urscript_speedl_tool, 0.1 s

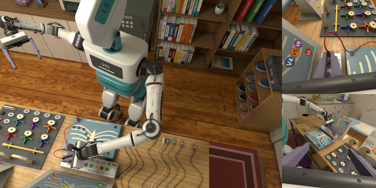R -630 793 711, 50 44 -75, -83 0 -56, 128. L -399 1061 237, -73 69 1, 0 0 100, 11. Base. Camera 1145, 2 84 53, 100 -2 0

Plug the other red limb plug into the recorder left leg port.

speedl(in_tool([0.000, 0.000, 0.000, 0.00, 0.00, 0.00]), a=5) # right
rq_move(0) # right
speedl(in_tool([-0.030, 0.001, 0.028, 0.00, 0.00, 0.00]), a=5) # left
rq_move(255) # left
set_base([0.000, 0.000, 0.00])
